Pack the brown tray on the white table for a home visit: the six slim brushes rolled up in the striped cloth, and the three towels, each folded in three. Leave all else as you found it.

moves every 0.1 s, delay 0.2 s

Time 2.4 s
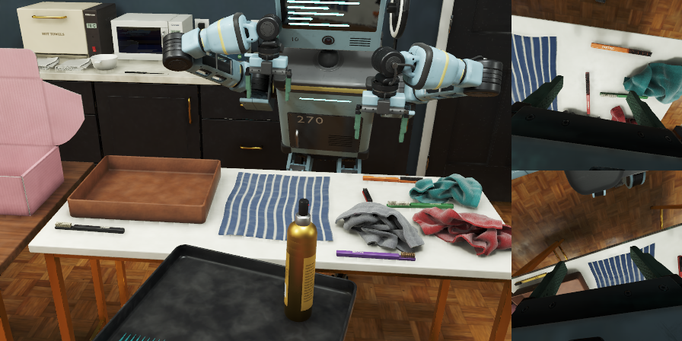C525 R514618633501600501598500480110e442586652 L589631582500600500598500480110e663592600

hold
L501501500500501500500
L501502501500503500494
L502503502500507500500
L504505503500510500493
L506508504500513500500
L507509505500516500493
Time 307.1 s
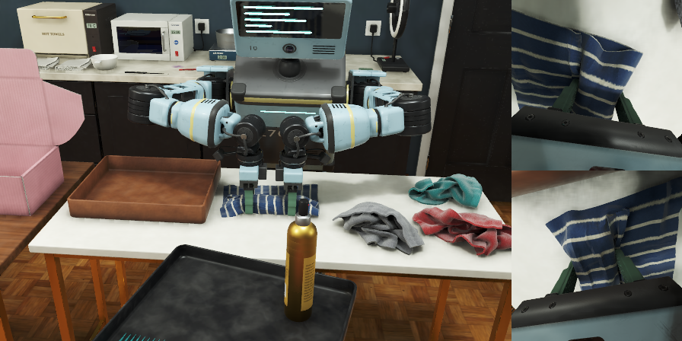C525 R500669552500600500505500600062e429607582 L527669551500600500495500400059e604606561

hold
hold
hold
hold
hold
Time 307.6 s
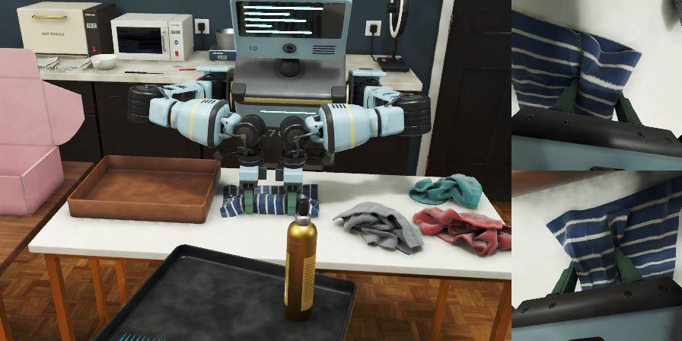C525 R500669552500600500505500600060e429607582 L527669551500600500494500400057e604606561

hold
hold
R500500500500500500497
R500500500500500500496
L500500500
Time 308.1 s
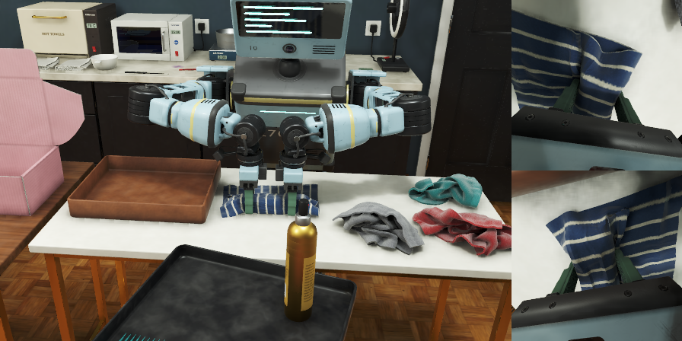C525 R500669552500600500505500600060e429607582 L527669551500600501495501400057e604606561

hold
hold
hold
hold
hold
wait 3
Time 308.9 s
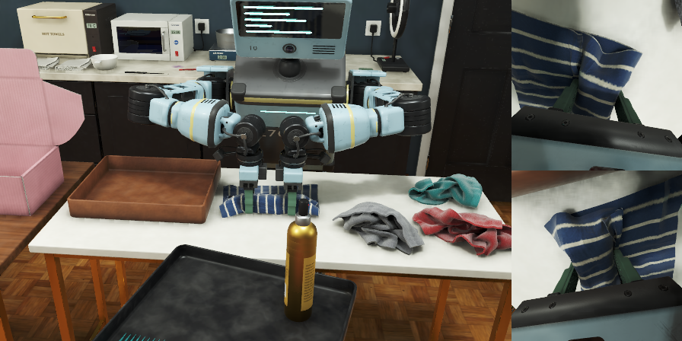C525 R500669552500600500505500600058e429607582 L527668551500600501494501400058e604606561

hold
hold
hold
hold
hold
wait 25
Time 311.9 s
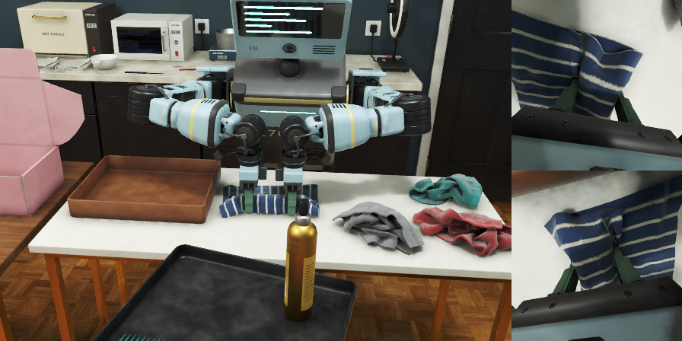C525 R500669552500600500505500600057e429607582 L527669551500600501494501400058e604606561

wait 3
R500500500498499500500 L500500499498500500500
R500499499496499500500 L500499498496500500500
R500498498494500500500 L500498498494499500500
R500497497491500500500 L500497497491499500500
R500495497489500501500e496490504 L499496496488500501500
R500494497487500501500 L499494495487500501500
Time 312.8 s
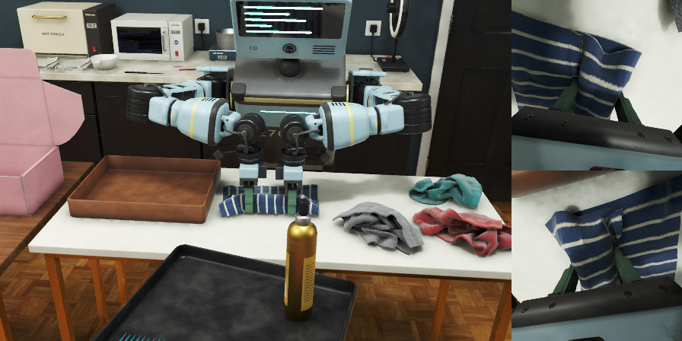C525 R500669551500600493505507600057e428606583 L527668550500600494495494400058e604605561

R500494496486500501500 L500494495486500501500
R500496496487500501500 L499495495486500501500
R500497496487499500500 L499496495486500500500e496487503
R500497496487499500500 L500496495486500500500
R500497496486500501500 L499496496486500501497
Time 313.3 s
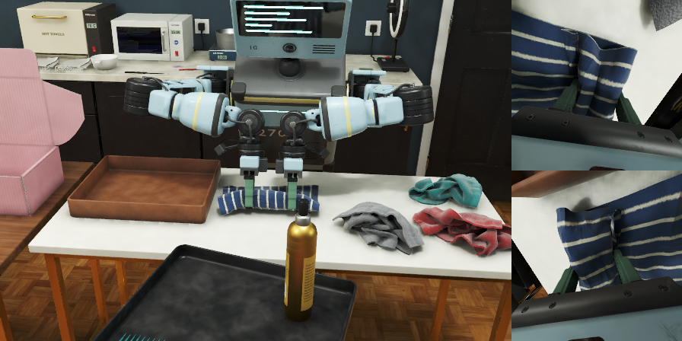C525 R500666549498595469505531595057e427602585 L527665548498595470495470405057e605600562

R500497496486500501497 L500496495486500501496
R500497495487500501496e502496500 L500496495486500501500
R499497495487500501500 L500496495486500500497
R500497496486499501497 L499496496487500500500
R500497496486500500500 L499497496487500501497
